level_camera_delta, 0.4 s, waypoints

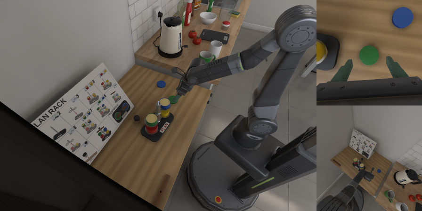R 117 698 637, -33 94 10, 28 0 96, 81. Camera 757, 1 78 62, 100 -2 0

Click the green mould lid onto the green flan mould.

R487537503500501500500
